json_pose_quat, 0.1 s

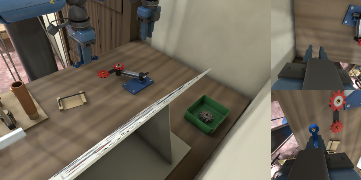R 290 74 910, 0 1 -100, 100 2 0, 17. L 320 372 935, 0 0 -100, 0 -100 0, 26. Base. Camera 808 -184 1276, -51 53 -68, 68 73 6
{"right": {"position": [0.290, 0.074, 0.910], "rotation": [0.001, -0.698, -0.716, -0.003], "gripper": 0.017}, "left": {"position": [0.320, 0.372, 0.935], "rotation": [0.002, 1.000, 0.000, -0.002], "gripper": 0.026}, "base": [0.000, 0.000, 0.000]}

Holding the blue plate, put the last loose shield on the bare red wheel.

{"right": {"position": [0.327, 0.076, 0.925], "rotation": [0.001, -0.699, -0.715, -0.001], "gripper": 0.000}}
